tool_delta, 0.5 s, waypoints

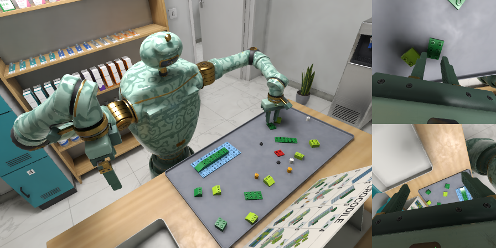R -238 390 342, -1 100 0, -36 0 93, 110. L 354 696 838, 0 100 0, -99 0 -16, 30. Base. Camera 1542, -8 62 78, 99 13 0

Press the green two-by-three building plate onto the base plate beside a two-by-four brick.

R500500500 L502499523500500502500 B500500500
